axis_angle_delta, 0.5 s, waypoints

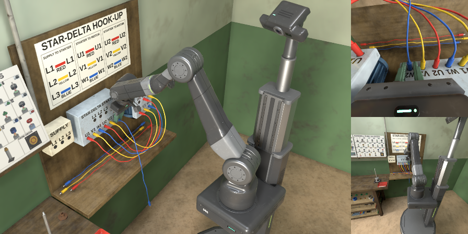R 146 -633 973, 6 -35 -94, 99 15 0, 19. Base. Camera 939 466 1903, -60 -56 -57, -68 73 0

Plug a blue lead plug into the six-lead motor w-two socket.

position: -0.1 0.6 1.2; rotation: -0.99 0.11 0.07 0.3; gripper: 1.9
base: 0.0 0.0 0.0
